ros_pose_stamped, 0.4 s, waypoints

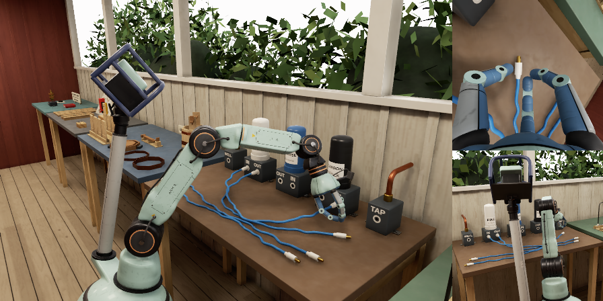R 484 -405 75, 4 -52 -85, -98 -18 7, 19, tips 0 -36 147, 12 6 147, -3 2 143. Base. Camera -387 -959 607, 58 76 -29, 79 -61 -2
pose: {position: {x: 0.4839, y: -0.4052, z: 0.0751}, orientation: {x: 0.747, y: -0.608, z: 0.184, w: 0.197}}
gripper: {position: 0.0190}
thumb: {thumb_x: 0.0000, thumb_y: -0.0358, thumb_z: 0.1465}
index: {index_x: 0.0120, index_y: 0.0064, index_z: 0.1469}
middle: {middle_x: -0.0027, middle_y: 0.0016, middle_z: 0.1429}
base: {forward: 0.0000, left: 0.0000, turn_left: 0.000}

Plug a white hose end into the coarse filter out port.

pose: {position: {x: 0.4844, y: -0.4213, z: 0.0690}, orientation: {x: 0.736, y: -0.618, z: 0.186, w: 0.204}}
gripper: {position: 0.0192}
thumb: {thumb_x: 0.0000, thumb_y: -0.0358, thumb_z: 0.1471}
index: {index_x: 0.0120, index_y: 0.0065, index_z: 0.1468}
middle: {middle_x: -0.0024, middle_y: 0.0013, middle_z: 0.1427}
base: {forward: 0.0002, left: 0.0000, turn_left: 0.000}
